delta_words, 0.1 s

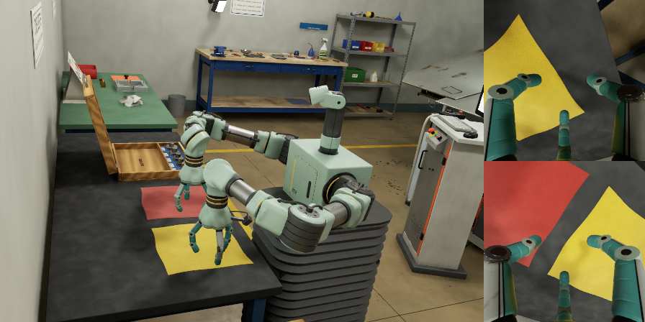R -105 684 1317, -1 100 3, 36 3 -93, 80, tips 0 -48 146, 41 24 147, -41 24 146. L -12 693 1054, 1 100 -2, 34 -2 -94, 80, tips 0 48 147, 42 -24 146, -41 -24 147. Base. Camera 761, 4 36 93, 99 -10 0

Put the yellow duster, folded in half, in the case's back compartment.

R right 4 down 9 near 15 cw 1 open 1t500500500i500500500m500500500 L right 0 open 1t500500500i500500500m499500500 B500500500
